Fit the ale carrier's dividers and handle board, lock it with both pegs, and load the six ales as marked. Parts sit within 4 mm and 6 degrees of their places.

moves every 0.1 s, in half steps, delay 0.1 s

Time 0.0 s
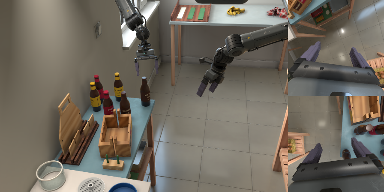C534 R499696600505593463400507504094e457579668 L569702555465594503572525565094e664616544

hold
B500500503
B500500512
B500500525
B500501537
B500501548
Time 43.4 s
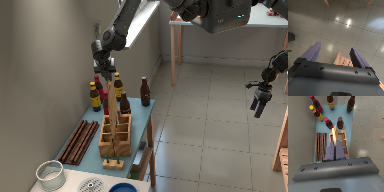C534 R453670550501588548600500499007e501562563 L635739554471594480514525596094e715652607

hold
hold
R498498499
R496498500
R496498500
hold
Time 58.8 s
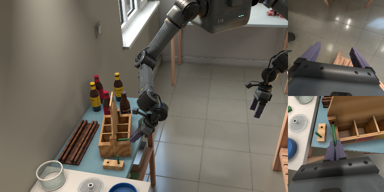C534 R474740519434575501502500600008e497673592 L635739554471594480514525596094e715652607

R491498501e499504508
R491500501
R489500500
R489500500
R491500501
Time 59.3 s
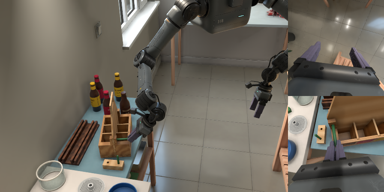C534 R471740519433575502502499600008e495672593 L635738554471594480514525596094e715652607

R496500500
R498500499
hold
hold
R489500500
R479500498
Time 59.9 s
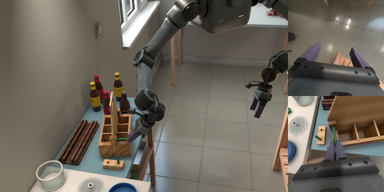C534 R471740519434575502502499600008e495672593 L635739554471594480514525596094e715652607

R475498499
R477500499
R477500499
R476500501
R476500501
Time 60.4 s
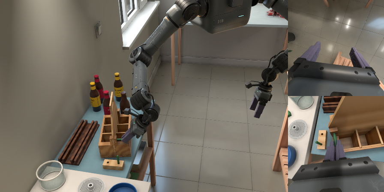C534 R464740519433575502502499600008e491667592 L635739554471594480514525596094e715652607

R478500500
R484500498
R489500500
hold
hold
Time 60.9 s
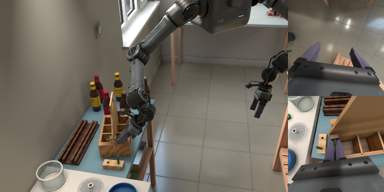C534 R459740519433575502502499600008e488664592 L635739554471594480514525596094e715652607

hold
R500500500500500500510
hold
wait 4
R506496500500500500512
R522492500
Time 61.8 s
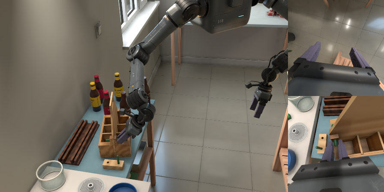C534 R459740519433575502502499600018e488664592 L635739554471594480514525596094e715652607

R529490498506494500500
R524492499518484503500
R514492497528472505500e516516491
R507492494539460505500e514512492
R501492492547454506500e510504487
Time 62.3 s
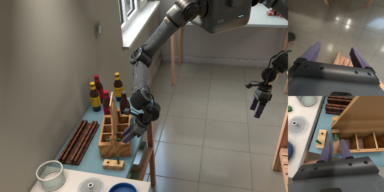C534 R465738519432573503490486599030e492668591 L635739554471594480514525596094e715652607

R499494487547454506500e504496480
R498496484545454505500e497490480
R495496485547454506500e495486481
R496498488547452506500e493482480
R497500486547452506500
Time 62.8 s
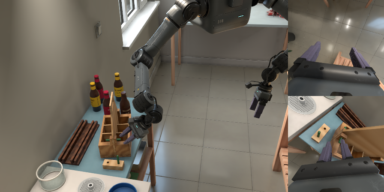C534 R464736515427568503453446569030e493667586 L635738554471594480514525596094e715652607

R498502484547454506500
R498502484545454505500
R497504486545454505500
R496504488547454506500
R499506487548454504500
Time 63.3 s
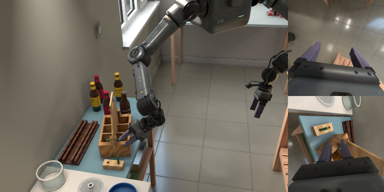C534 R464737511422563498437423512030e490659577 L635739554471594480514525596094e715652607

R501506486546454503500
R501506487545452505500
R499506487547452506500
R499508487547454506500
R501508487545454505500
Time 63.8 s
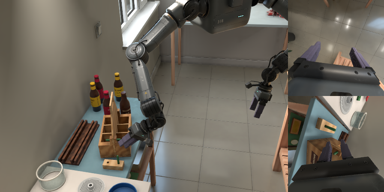C534 R463739508421561491450429451030e488651571 L635739554471594480514525596094e715652607

R501508487546452503500
R501506487548452504500
R499506487547454506500
R499506487545454505500
R501504487545454505500
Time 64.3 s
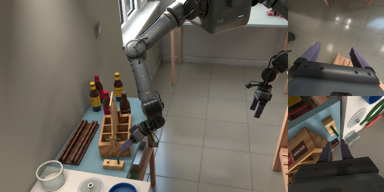C534 R463741504424563484485460410030e487645567 L635739554471594480514525596094e715652607

R499504487545454505500
R501504486539460505500e502480484
R504502491529470503500e509474471
R500500494516484502500e508476473
R498500499506494500500
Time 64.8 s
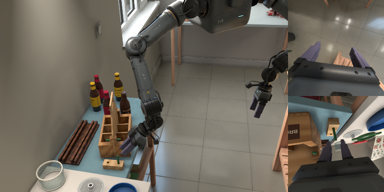C534 R463742501428567480524497403030e487639562 L635739554471594480514525596094e715652607

hold
hold
hold
R486514497e511504489
R471528497e519506479
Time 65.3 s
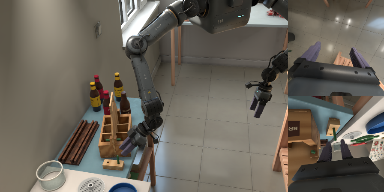C534 R463742501429567480526499404030e488638561 L635739554471594480514525596094e715652607

R468530494500502500500e522508476
R470528495e521510480
R482516497500500500500
hold
hold
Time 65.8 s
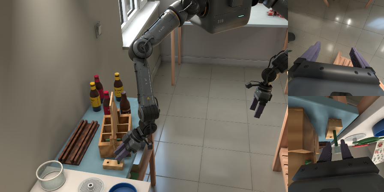C534 R456749500428567481525500403030e492640556 L635738554471594480514525596094e715652607

R500500500500500500470
hold
hold
hold
hold
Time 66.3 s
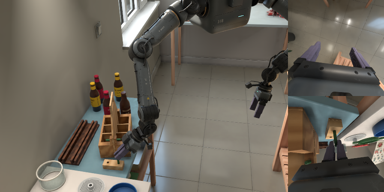C534 R456749500428567481525500403009e492640556 L635739554471594480514525596094e715652607

hold
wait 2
R500484500
R500466500
R500450500496506500500
R504440501487514499500
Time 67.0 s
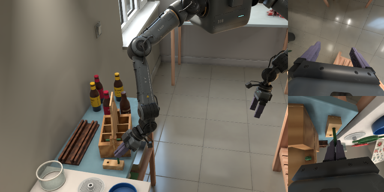C534 R456744500428567481525499403008e489635557 L635739554471594480514525596094e715652607

R520440510474526496500
R535444520461540495500
R548456532455546495500
R550470541453548494500
R546486552453548494500
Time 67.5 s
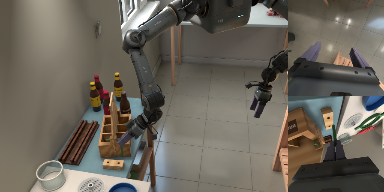C534 R464729505425564483493467406008e486630559 L635739554471594480514525596094e715652607

R540498556455546495500
R528504550465538497500e514510486
R518506537475528499500e519492473
R512504528477524498500e521482469
R510504530477524498500e517480472
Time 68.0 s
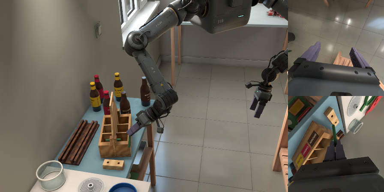C534 R472728517423562488464441428008e488631557 L635739554471594480514525596094e715652607

R511506543472530495500e518482475
R512510558461540495500e518484475
R511512565455546495500e520490478
R511514566453548494500e511496487
R509514564453548494500e503502497
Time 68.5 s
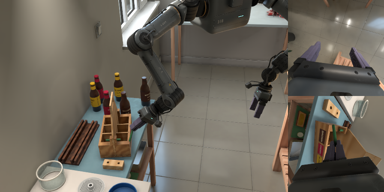C534 R476730530422562493443425466008e493626550 L635739554471594480514525596094e715652607

R508514563453548494500e499508504
R506514562454548493500e494506509
R504514562454548493500
R503512557453548494500
R502514555453548494500
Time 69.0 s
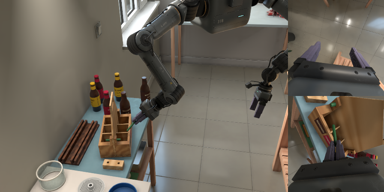C534 R478734547424565499437428529008e492627551 L635738554471594480514525596094e715652607

R502514555453548494500
R500512554453548494500
R501512552454548493500
R499512551454548493500
R498510549453546494500
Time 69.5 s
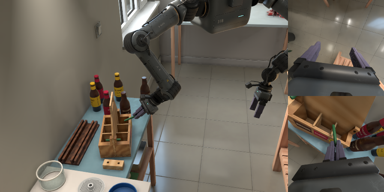C534 R478738562428570502460456581008e488628556 L635739554471594480514525596094e715652607

R499510547453546494500
R498508538459542495500
R495506528465534495500
R493504517477522498500
R491502507490510498500
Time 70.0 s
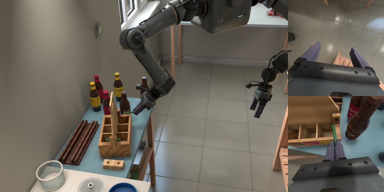C534 R478740574433574501496496600008e484627561 L635739554471594480514525596094e715652607

R491500501498504499500
R491500501
R494500500500500500500
R494500500
hold
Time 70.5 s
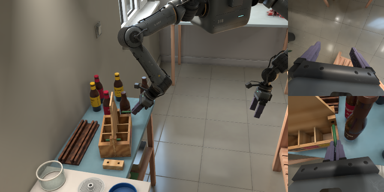C534 R475740575433574501502500600008e482625564 L635739554471594480514525596094e715652607

hold
hold
R497498501
R496498500499500502500
R494498500
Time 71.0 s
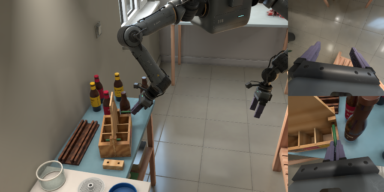C534 R475740575433574501502500600008e481625564 L635739554471594480514525596094e715652607

R494500500
R489500500
R487500501
R489500502
R491500501
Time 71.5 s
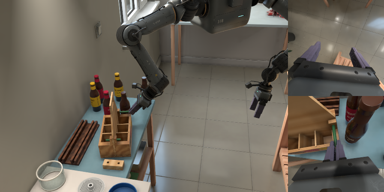C534 R472740575433574501502500600008e480623566 L635739554471594480514525596094e715652607

R494500500
hold
hold
hold
R490500498
R479500498
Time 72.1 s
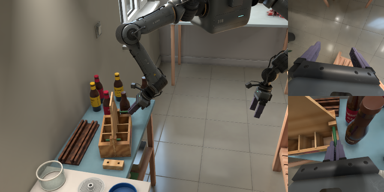C534 R471740575433574501502501600008e480623566 L635739554471594480514525596094e715652607

R477498499
R478498500
R478500500
R476500501
R477500499
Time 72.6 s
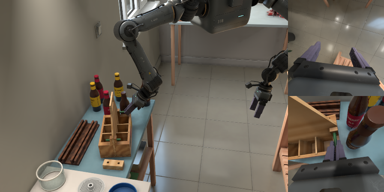C534 R465740575433574501502501600008e477620570 L635739554471594480514525596094e715652607

R478500500
R485500500
R491500501
hold
R499500502
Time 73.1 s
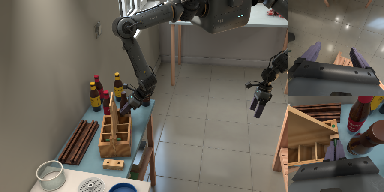C534 R460740575433574501502501600008e475617573 L635739554471594480514525596094e715652607

hold
hold
R500500500500500500510
hold
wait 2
R503500499500500500538
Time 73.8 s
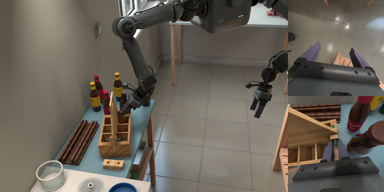C534 R460740575433574501502501600018e475617573 L635739554471594480514525596094e715652607

R518494498
R536486501499500497500
R547476512499500491500
R547462527500498483500
R534442545502498479500e470418587
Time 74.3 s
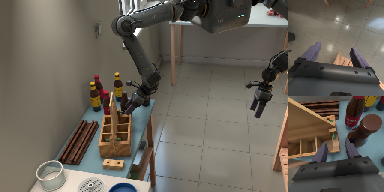C534 R470735577438579500501501600056e473613578 L635738554471594480514525596094e715652607

R517422560501500477500e473384618
R497412557501500477500e491364638
R484412545499498480500e514368634
R478430530500498489500e523402599
R478454517500498496500
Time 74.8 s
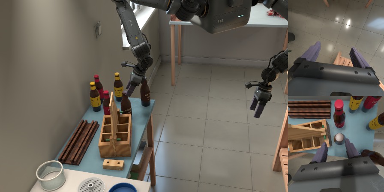C534 R469714590452588500500500600056e471586606 L635739554471594480514525596094e715652607

R487478506
hold
hold
R495514502
R490530503
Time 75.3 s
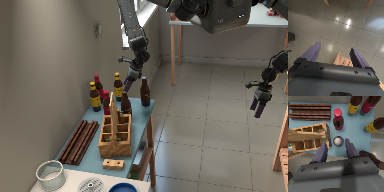C534 R467710592453588499500500600056e474578613 L635738554471594480514525596094e715652607

R488542504500502500500
R485548505
R488544504
R490534503
R495518502
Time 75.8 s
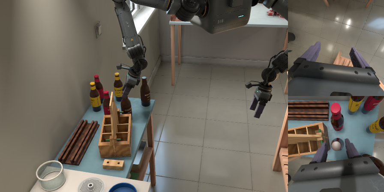C534 R464722593453588500501500600056e471586607 L635739554471594480514525596094e715652607

hold
R500500500
R500500500500500500462
hold
hold
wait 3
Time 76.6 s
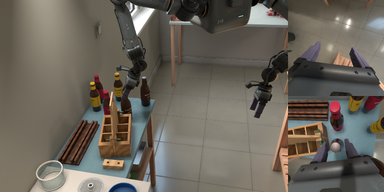C534 R463723593453588500501500600046e470588605 L635739554471594480514525596094e715652607

hold
hold
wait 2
R498484499500496500500
R498464499500488500500e510464534
R492436499500468500500e524430559
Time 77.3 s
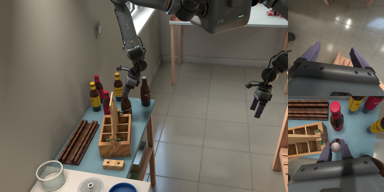C534 R463723593454589500499500600030e471587606 L635739554471594480514525596094e715652607

R487412495500446500500e544400552
R478402489499436502500e557388514
R469402481499432502500e563396477
R458404475499430502500e562414451
R451408470500430504500e555436436
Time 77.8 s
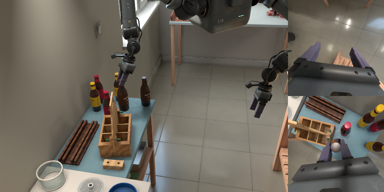C534 R459701591460589478453501588030e483562613 L635739554471594480514525596094e715652607

R448416463500430504500e541462424
R445424455499430502500e524486417
R443436448499432502500e510504437
R442446441501432503500e497512469
R445458431501432503500
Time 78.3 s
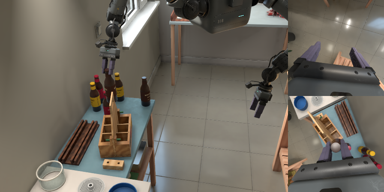C534 R444678578485589456406501534030e491554593 L635739554471594480514525596094e715652607

R451468423499432504500
R462486416497432503500
R473502414497432501500
R487518413497432501500e461564485
R499530414497434501500e464570477
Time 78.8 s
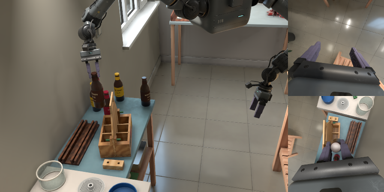C534 R433675556516589456405501468030e482567589 L635739554471594480514525596094e715652607

R512542419499434502500e470576462
R522550427499432502500e476578458
R534554434498432499500
R540554442498436499500
R536550458497444501500
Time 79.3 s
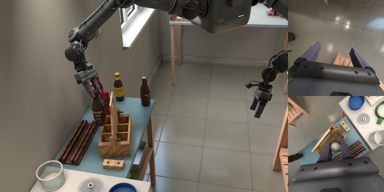C534 R439687537538588472440501420030e477585580 L635738554471594480514525596094e715652607

R528540472497454501500
R516526487500472500500
R504514495500488500500
R499506497
R498504499
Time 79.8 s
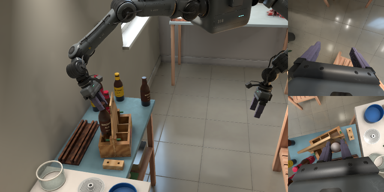C534 R445698530545588487472500404030e476597573 L635739554471594480514525596094e715652607

R500504500
R500502500
hold
hold
hold
hold
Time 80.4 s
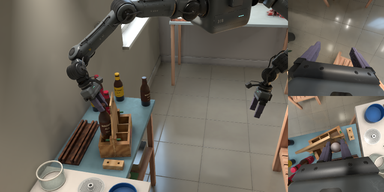C534 R445699530545588487472500404030e476598573 L635739554471594480514525596094e715652607

R498500499
R498502499
R500504500
R499506497
R498508499
R498508499
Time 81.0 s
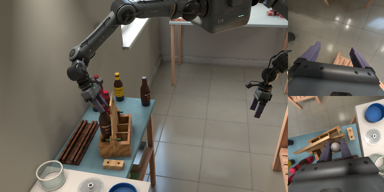C534 R445701530545588487472500404030e476599573 L635739554471594480514525596094e715652607

R498508499
R500506500
R500502500
hold
hold
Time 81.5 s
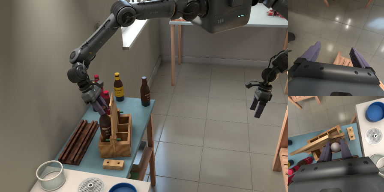C534 R445703530545588487472500404030e476601573 L635739554471594480514525596094e715652607

hold
hold
R498496499
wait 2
R498512499
R498528499
R500544500
R501552498
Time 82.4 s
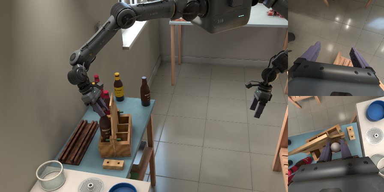C534 R445707530545588487472500404030e475604573 L635739554471594480514525596094e715652607

R500552500
R500546500
R498532499
R499518497
R499506497
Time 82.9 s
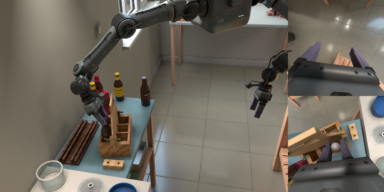C534 R445721530545588487472500404030e475617574 L635739554471594480514525596094e715652607

hold
hold
R500498500500498500510
R500498500500498500509
hold
